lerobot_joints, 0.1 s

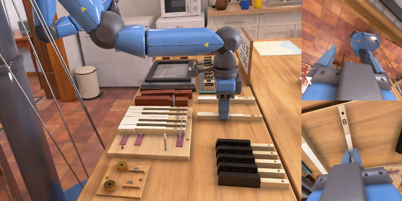R joints 10 25 62 0 -87 10, 574 -308 903, 0 0 -100, -35 -94 0, 12. L joints 21 -17 131 0 -114 -21, 300 300 1010, 0 0 -100, 0 -100 0, 94. Torso joints 830. Base. Camera 267 -950 1294, 12 89 -43, 98 -17 -9
{"right_j1.pos": 10.5, "right_j2.pos": 25.0, "right_j3.pos": 61.8, "right_j4.pos": -0.1, "right_j5.pos": -86.7, "right_j6.pos": 10.2, "right_grip.pos": 13, "left_j1.pos": 21.1, "left_j2.pos": -16.8, "left_j3.pos": 131.1, "left_j4.pos": 0.2, "left_j5.pos": -114.3, "left_j6.pos": -21.2, "left_grip.pos": 100, "t1.pos": 830.2, "forward.pos": 0.0, "left.pos": 0.0, "turn_left.pos": 0.0}

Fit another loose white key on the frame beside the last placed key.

{"right_j1.pos": 10.5, "right_j2.pos": 24.8, "right_j3.pos": 63.8, "right_j4.pos": -0.1, "right_j5.pos": -88.4, "right_j6.pos": 10.2, "right_grip.pos": 8, "left_j1.pos": 21.1, "left_j2.pos": -16.8, "left_j3.pos": 131.1, "left_j4.pos": 0.2, "left_j5.pos": -114.3, "left_j6.pos": -21.2, "left_grip.pos": 100, "t1.pos": 830.3, "forward.pos": 0.1, "left.pos": 0.2, "turn_left.pos": 0.0}
